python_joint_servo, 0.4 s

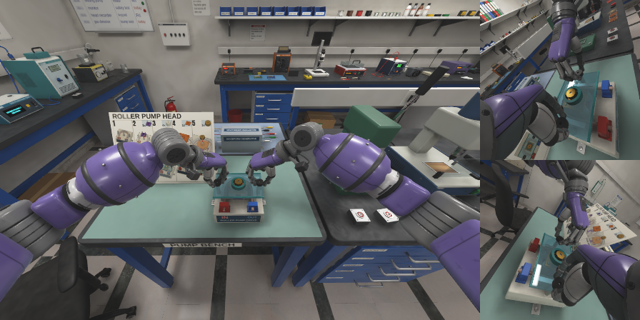R joints 72 36 -57 93 80 -69 -28, 498 -67 126, -1 0 -100, 30 95 -1, 18, tips 15 30 124, 24 62 125, 6 64 125, -10 40 61. L joints 70 41 -58 107 58 -66 10, 496 79 128, 0 1 -100, -71 71 1, 17, tips 15 -31 124, 24 -63 125, 6 -64 125, -10 -41 59. Torso joints 495. Base. Head 0 41. Camera 134 0 546, 75 0 -66, 0 -100 0
right.servo_j([1.261, 0.636, -0.987, 1.632, 1.389, -1.198, -0.484])
right.gripper.move(0.018)
right.move_thumb(0.015, 0.030, 0.124)
right.move_index(0.024, 0.062, 0.125)
right.move_middle(0.006, 0.064, 0.125)
right.move_ring(-0.010, 0.040, 0.061)
left.servo_j([1.213, 0.713, -1.007, 1.859, 1.008, -1.160, 0.178])
left.gripper.move(0.017)
left.move_thumb(0.015, -0.031, 0.124)
left.move_index(0.024, -0.063, 0.125)
left.move_middle(0.006, -0.064, 0.125)
left.move_ring(-0.010, -0.041, 0.059)
torso.move(0.495)
base.move(0.000, 0.000, 0.000)
head.move(0.001, 0.722)

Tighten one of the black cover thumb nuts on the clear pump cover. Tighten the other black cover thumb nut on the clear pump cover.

right.servo_j([1.162, 0.623, -0.997, 1.942, 0.664, -1.358, 0.696])
right.gripper.move(0.002)
right.move_thumb(0.017, 0.044, 0.120)
right.move_index(0.023, 0.054, 0.123)
right.move_middle(0.006, 0.057, 0.122)
right.move_ring(-0.010, 0.041, 0.057)
left.servo_j([1.347, 0.581, -1.026, 1.427, 1.636, -1.366, -1.005])
left.gripper.move(0.003)
left.move_thumb(0.015, -0.043, 0.120)
left.move_index(0.023, -0.055, 0.123)
left.move_middle(0.006, -0.056, 0.123)
left.move_ring(-0.010, -0.042, 0.056)
